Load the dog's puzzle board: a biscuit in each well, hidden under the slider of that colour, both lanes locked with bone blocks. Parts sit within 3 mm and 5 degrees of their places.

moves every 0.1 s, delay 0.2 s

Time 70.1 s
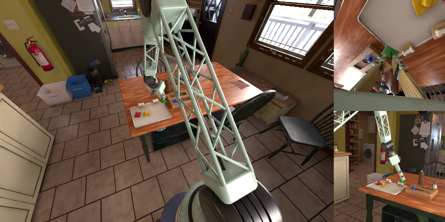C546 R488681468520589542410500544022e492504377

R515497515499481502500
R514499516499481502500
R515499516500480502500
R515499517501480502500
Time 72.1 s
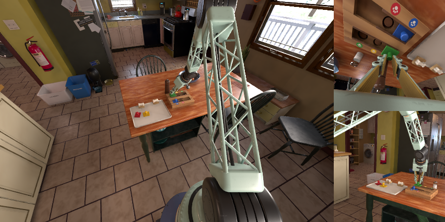C546 R513687495465585539425499434022e542517395

hold
hold
hold
hold
hold
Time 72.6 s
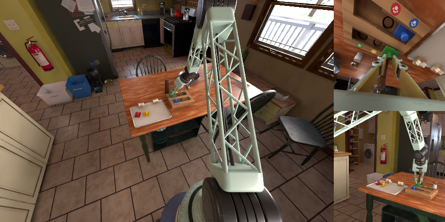C546 R513687495465585540425500434022e542518395

R500503500
R500507500
R500510500
R500510500
R500508500
R500507500
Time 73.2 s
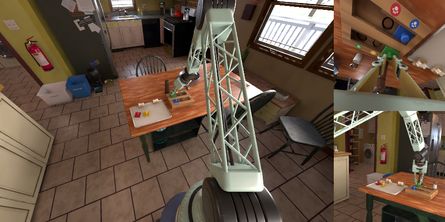C546 R513690495465585539425500434022e542519396

R500504500
hold
hold
hold
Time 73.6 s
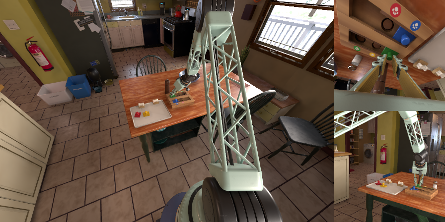C546 R513692495465585540425500434022e542521397

hold
R503501501
R508501503
R517500506
R524500508
R529500510
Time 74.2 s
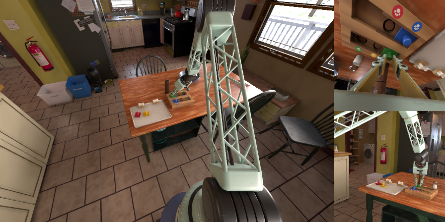C546 R515692496465585540425500434022e543521397

R531500510
R532500511
R532500511501500500500
R531500512
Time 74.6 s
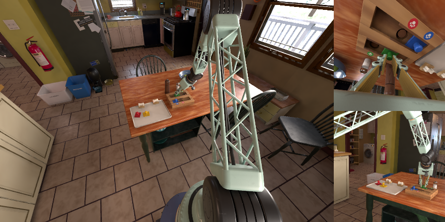C546 R526692499465585539425499434022e550523398

R529500509
R522500508
R514500505
hold
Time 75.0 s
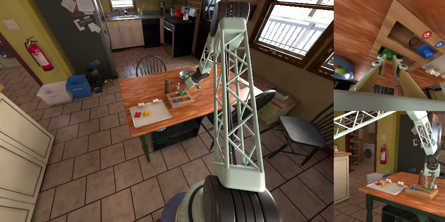C546 R540692503464585540425499434022e559526399

R502500500
hold
R500500500
hold
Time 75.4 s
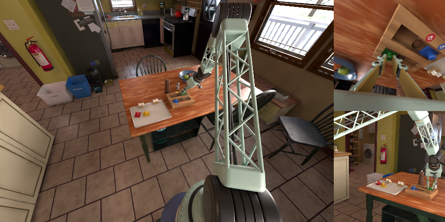C546 R542692504465585540425500434022e561527399

hold
R500500500500500500514
hold
hold
hold
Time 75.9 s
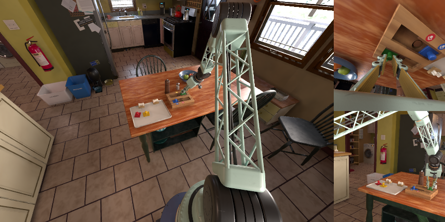C546 R542692504465585540425500434022e561527399

hold
hold
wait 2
R500493500
R499487500
